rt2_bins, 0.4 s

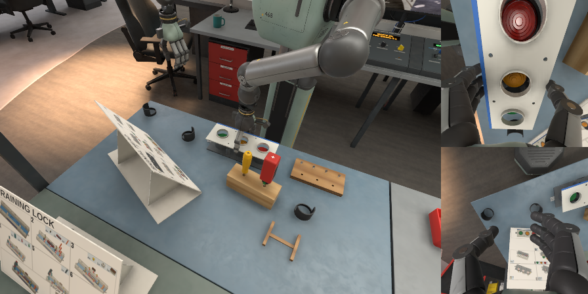R 444 -278 316, 0 0 -100, -6 100 0, 56, tips 0 -38 145, 23 36 147, 0 36 147, -23 36 146. L 403 82 79, 0 -1 -100, 95 31 -1, 106, tips 0 65 145, 23 -59 147, 0 -59 147, -23 -59 147. Base. Camera 965 475 759, -50 -46 -73, -69 72 2

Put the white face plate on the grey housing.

0 128 128 128 128 128 128 142 128 128 128 128 128 128 128 128 128 128 128 128 128 128 123 128 128 128 71 128 128 128 128 128 128 128 128 128 128 128 128 128 128 128
